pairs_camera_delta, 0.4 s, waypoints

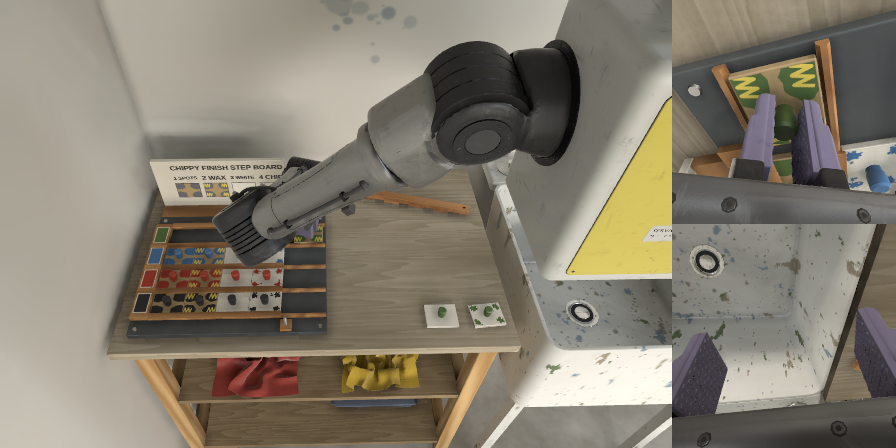R 562 9 963, -14 68 72, -95 10 -28, 94. L -68 11 1183, -1 67 74, -40 68 -62, 16. Base. Camera 1743, 0 -67 -74

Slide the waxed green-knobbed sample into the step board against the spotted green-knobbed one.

R: position x=+0 y=-1 z=+0 | L: position x=-58 y=+3 z=+1 rotation rx=+0.1 ry=+0.1 rz=+0.0 grip=-16 | base forward=+0 left=+0 turn_left=+0.0
